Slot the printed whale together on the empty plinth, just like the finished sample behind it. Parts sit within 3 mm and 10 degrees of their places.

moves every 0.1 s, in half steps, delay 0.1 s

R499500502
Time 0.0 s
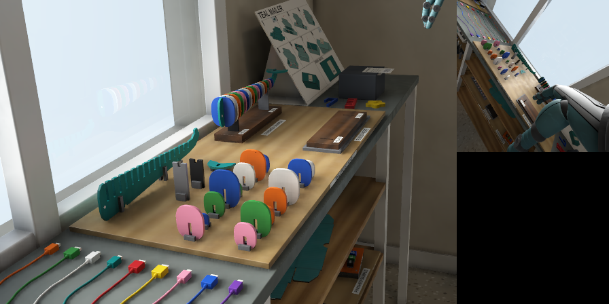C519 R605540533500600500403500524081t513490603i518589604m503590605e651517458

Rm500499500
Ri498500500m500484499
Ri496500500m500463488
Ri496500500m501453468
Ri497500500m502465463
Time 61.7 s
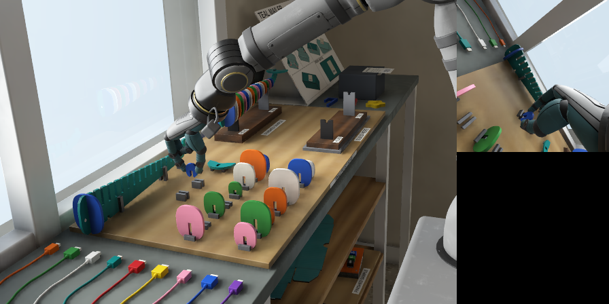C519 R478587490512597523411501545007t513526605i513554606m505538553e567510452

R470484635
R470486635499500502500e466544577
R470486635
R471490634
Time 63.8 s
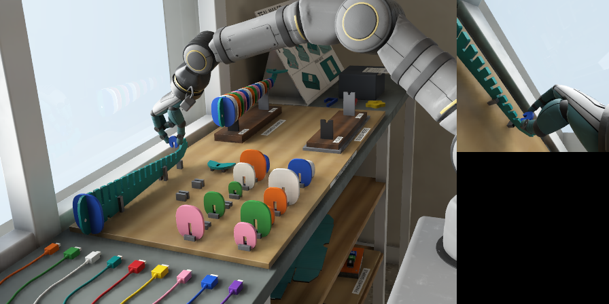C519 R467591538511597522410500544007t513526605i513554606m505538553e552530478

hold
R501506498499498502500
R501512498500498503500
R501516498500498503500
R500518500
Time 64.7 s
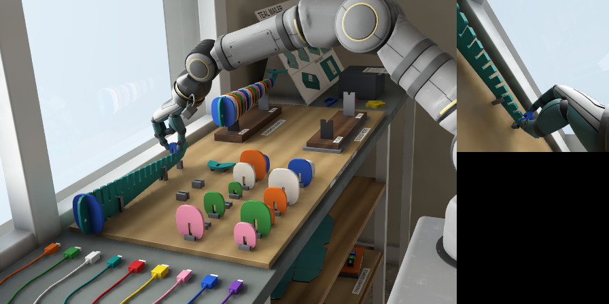C519 R466594537509597522410499543007t512526604i513554606m505538553e552531479

hold
hold
hold
hold
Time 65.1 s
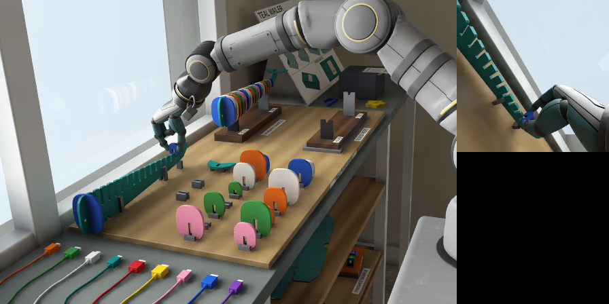C519 R466595537509597522410499543007t512526604i513554606m505538553e552531479

hold
R502502501
R502500501t502510497i501490497
R502498501t501503499i501496499
Rt500499500i500501500
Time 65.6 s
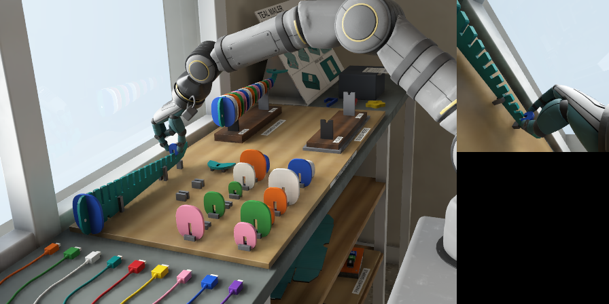C519 R466595537509597522410499543008t512526604i513554606m505538553e552531479

Rt500499500i500501500
Rt500498500i500502500
Rt500498500i500502500
Rt500496500i500504500m500500501
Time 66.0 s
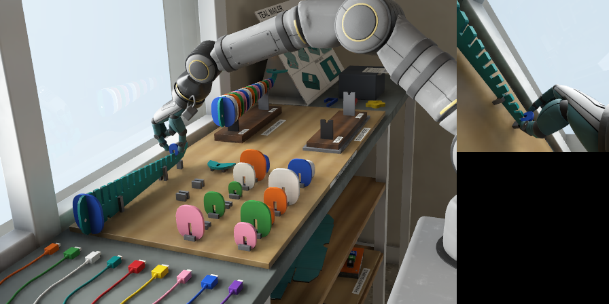C519 R467595537509597522410499543011t512523605i513556606m505538553e552531479

Ri500503500m500499505
Ri500501500m500499506
Rm500499506
R499500502t501500500m500500504
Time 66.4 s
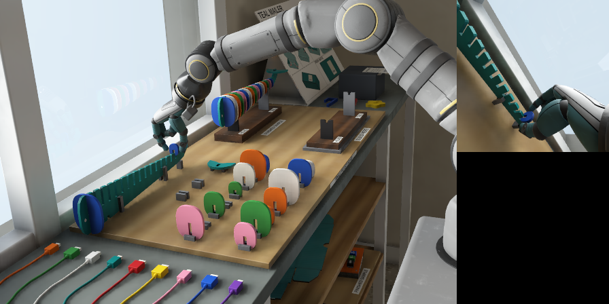C519 R467595537509597522410499543015t512520605i513559606m505536558e552531479

R500510500m500500502
R500520500498500499500m500500502
hold
R500514500
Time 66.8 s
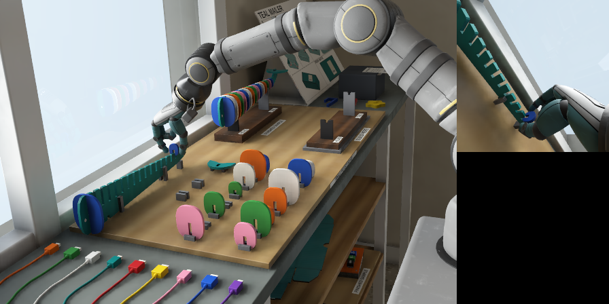C519 R466597537510597522410499543015t513520605i513559606m506536561e552531479

R500510500
R502512501
R502516501
R503520502m500501501
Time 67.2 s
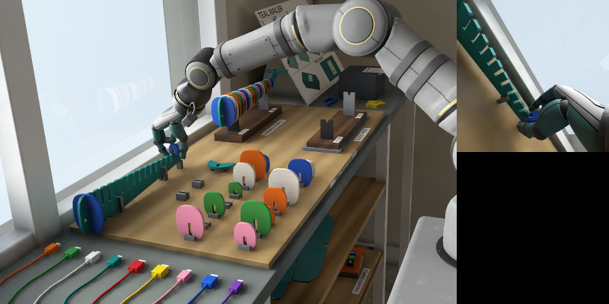C519 R466598537510597521410500543015t513520605i513559606m506536561e551532479

R503522502
R503526502
R503532500m499501503
R503536500
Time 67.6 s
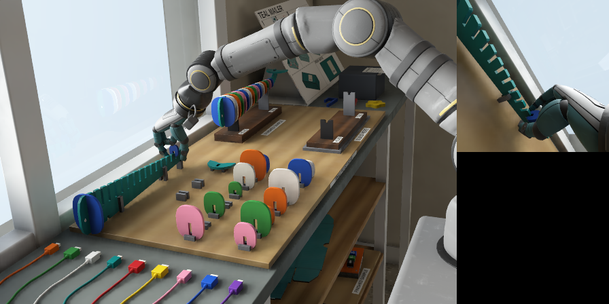C519 R467600538509597522410499543015t513520605i513559606m506537559e551532479

R501534498m499501504
hold
Rm500501505
hold
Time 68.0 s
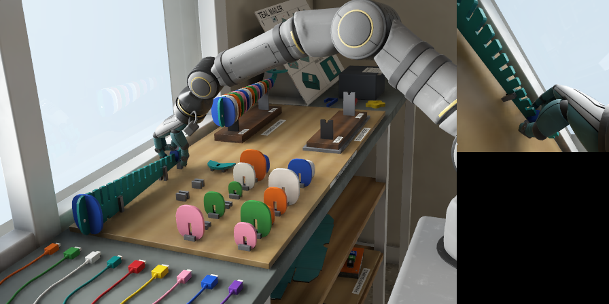C519 R466602537509597522410499543015t513520605i513559606m505537559e550533479

Rm500500506
Rm500500506
R502518501m500500507
R503526500m500500507
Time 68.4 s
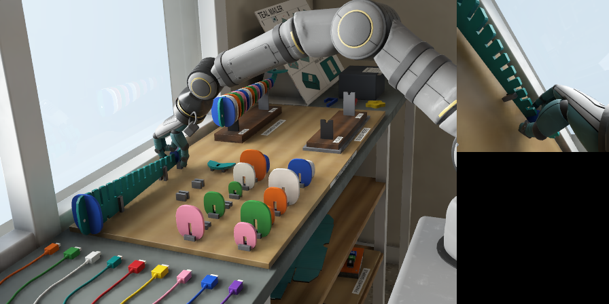C519 R466603537509597522410499543015t513520605i513559606m505537560e550533479

R503530500m500500508
hold
hold
R502526501
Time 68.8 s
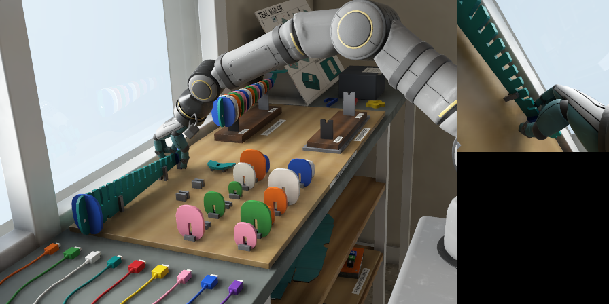C519 R466603537509597522410498543015t513520605i513559606m505536561e550533479

Rm500502508
hold
hold
hold
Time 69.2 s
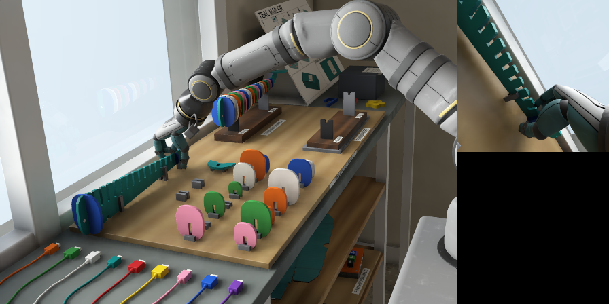C519 R466603537509597522410498543015t513520605i513559606m506535561e550533479

R504502501
R504474501
R503434502m499502508
R506398499t500498500i500501500
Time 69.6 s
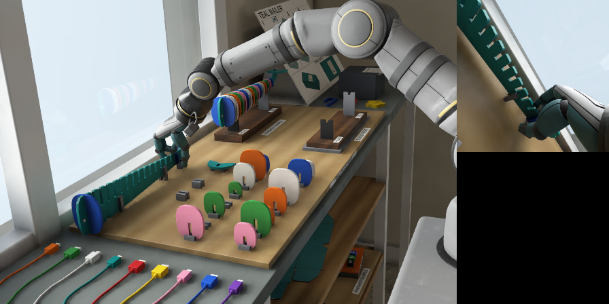C519 R467602537510597521410500543015t513520605i513559606m505537567e551533479

R530392480i500502500m500501498
R560414457t500498500m500501496
R590450438501500498500m500501496
R608476424m500499498
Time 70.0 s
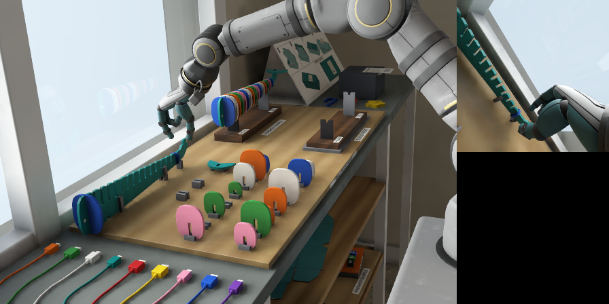C519 R472586533510597521410499543019t513518605i513561606m505538566e556525476

R620494418m500499498
R622502414
R624506416500502497500
R622508414m500499499
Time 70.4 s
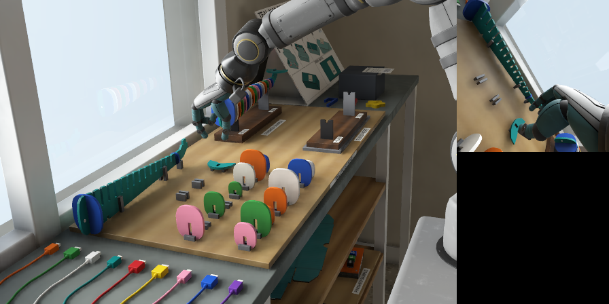C519 R491585520510597522410499543018t513518604i513561606m505538564e570512463

R621514416500502497500m500499499
R620522418m500499499
R615536421501502498500
R603548430
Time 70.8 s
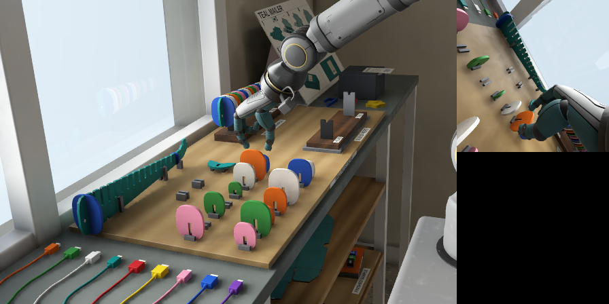C519 R510587507510597523410499544018t513518604i513561606m505537563e583506446

R576556450
R545554471
R520540487
R507524498
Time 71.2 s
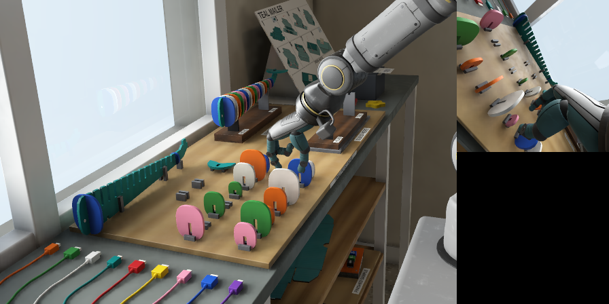C519 R522595499511597524410499544018t513518604i513561606m505536563e590506435

hold
hold
hold
hold
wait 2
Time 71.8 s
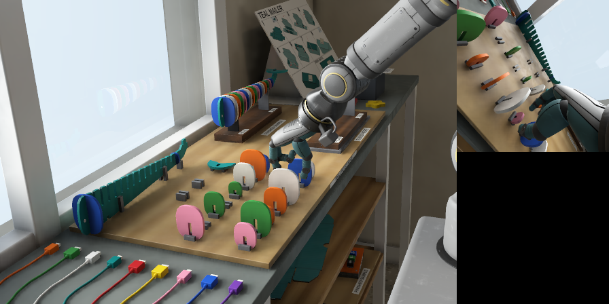C519 R523597499511597523410500544018t513518604i513561606m505536563e589506436

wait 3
R497514500
R497526500
R497534500
R499532502
R499522502
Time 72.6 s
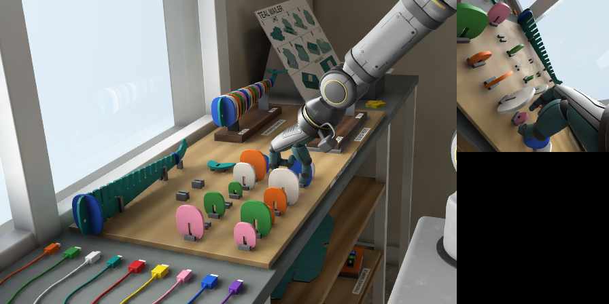C519 R522600499511597523410500544018t513518604i513561606m505536563e587505438

hold
hold
Rt500503500i500495499
Rt500505500i500493499
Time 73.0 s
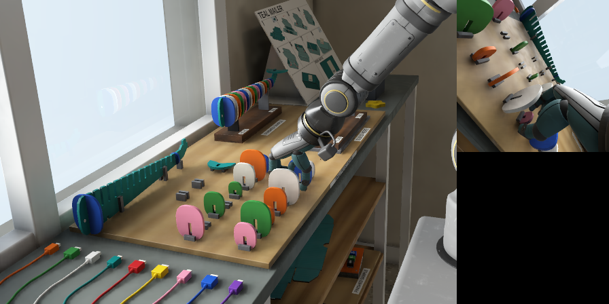C519 R522603499511597523410500544018t513518604i513561606m505536563e585505439

Rt500505500
Rt500505500i500496500
Rt500501500i500499500
Rt501506498i501494498m500500499
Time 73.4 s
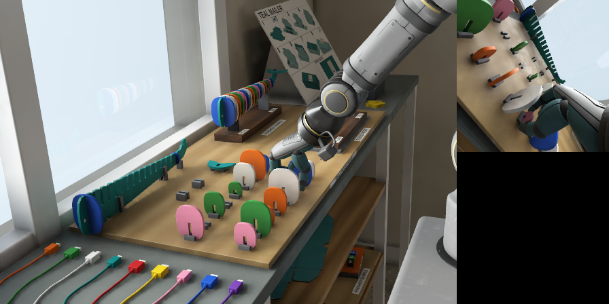C519 R522603499511597523410500544011t513522605i513556605m505536563e585505439

Rt501511497i502489497m500500497
Rt501512496i502488496
Rt501512497m500500497
Rt501512497i501488497m500500497
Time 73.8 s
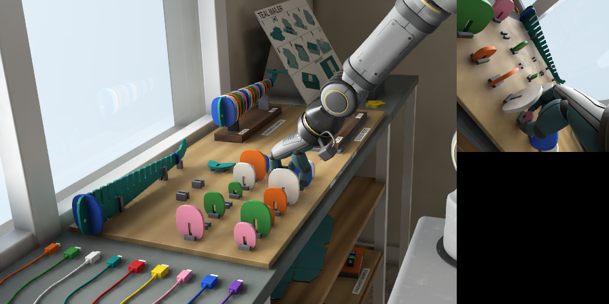C519 R522603499511597523410500544009t513523604i513554605m505536560e585505439

hold
Rm500500497
hold
hold
R499482502500500497500i502488496m500500498
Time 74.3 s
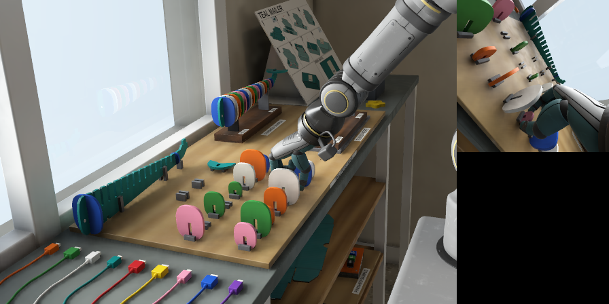C519 R522603499511597523410500544009t513523604i513554605m505537556e585505439

R496460502
R483432510
R464416521m500501498
R437422540
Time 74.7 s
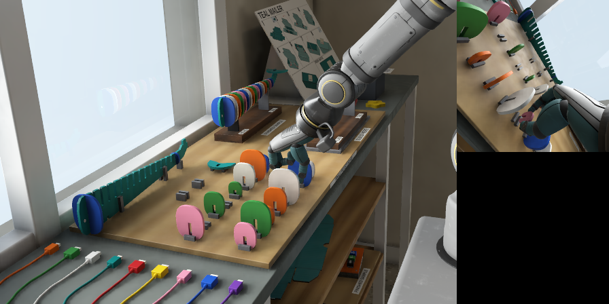C519 R522598499512596523410501544010t513523604i513554605m505537554e588505437

R413438555
R395460566
R386474572497500500500
R382484574
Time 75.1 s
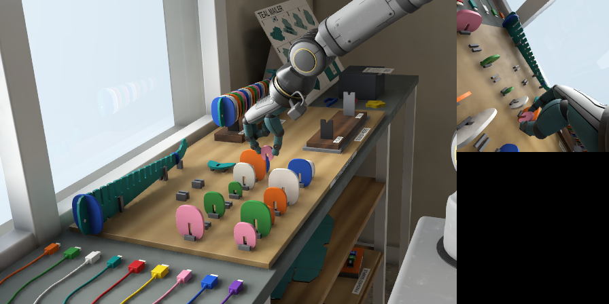C519 R510587506513596523410501544010t513523604i513554605m505538553e584506444

R382488574
R380490572
R382490574
R382492574500498500500
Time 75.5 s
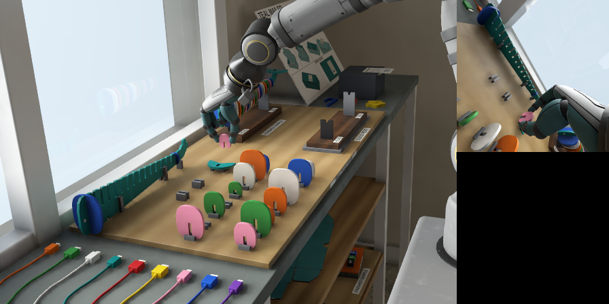C519 R491584517513597521410502544010t513523604i513554605m505538553e573510461

R383494572
R393508565
R408526556
R439542537
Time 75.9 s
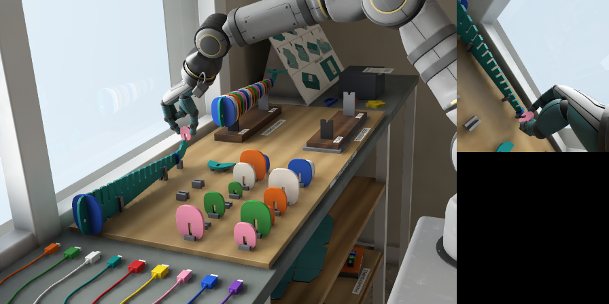C519 R472583529513597521410503544010t513523604i513554605m505538553e558522474

R468546519
R488536506
hold
hold
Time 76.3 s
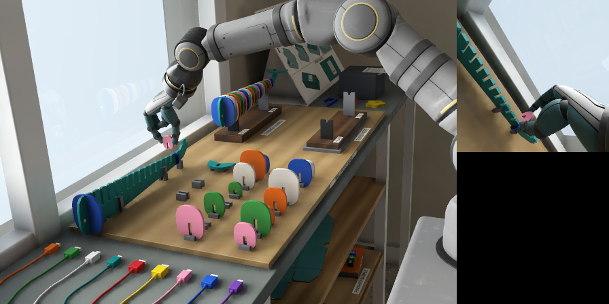C519 R464590533513597521410503544010t513523604i513554605m505538553e551531478

hold
hold
R502500501
hold
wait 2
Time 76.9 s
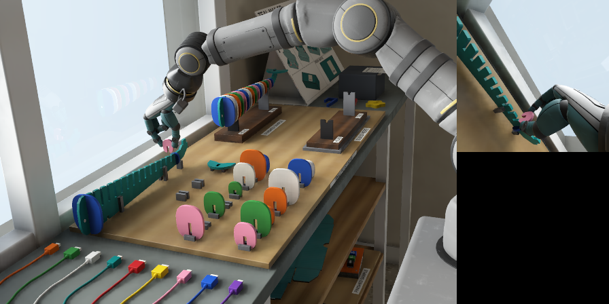C519 R464591533513597522410502543010t513523604i513554605m505538553e551531478

hold
hold
R501498498
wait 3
R502506501500500503500
R503512500502500504500
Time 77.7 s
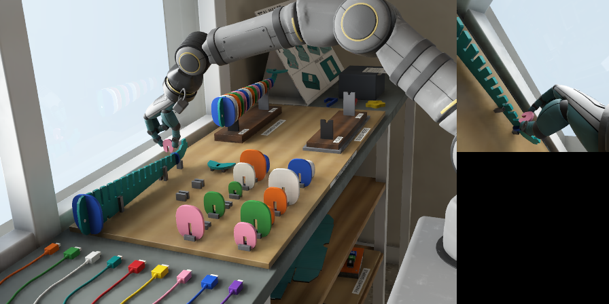C519 R464591533513597522410502543010t513523604i513554605m505538553e551531478

R503518500e508498506
R500520500e505502506
R500516500
R499510502
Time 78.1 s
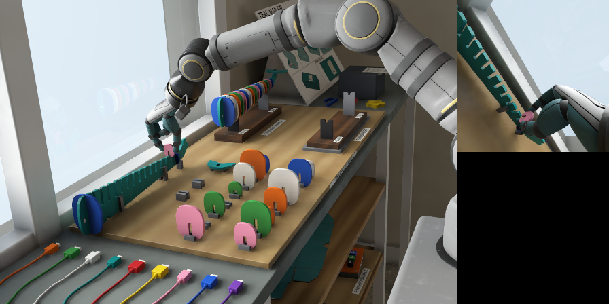C519 R464594533511597522410500543010t513523604i513554605m505538553e552531478

hold
hold
hold
hold
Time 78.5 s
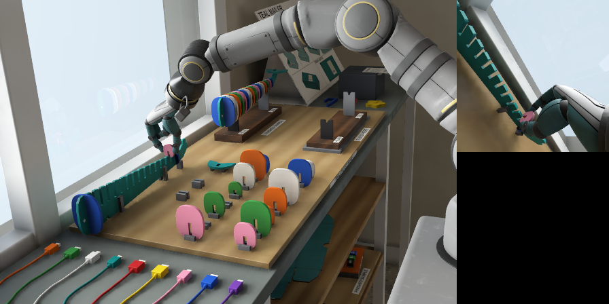C519 R464594533511597523410500543010t513523604i513554605m505538553e552531479

hold
R502502501
R502500501t500509498i501491498
Rt500503499i500497499
Rt500499500i500501500
Rt500499500i500501500
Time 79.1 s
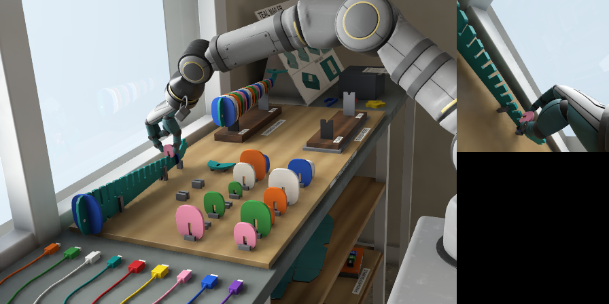C519 R464594533511597522410500543011t512523604i513554605m505538553e552531479

Rt500498500i500502500
Rt500498500i500502500
Rt500497500i500502500
Rt500498500i500502500m500500501
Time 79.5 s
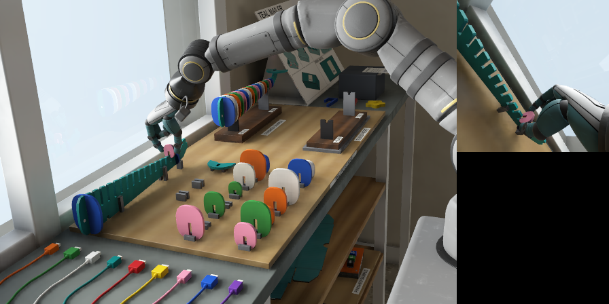C519 R464594533511597522410500543014t512520604i513557605m505538553e552531479

R500500500m500499503
R500508500498500499500i500501500m500500505
R500518500497500498500i500501500m500500505
R500518500i500501500m500500505
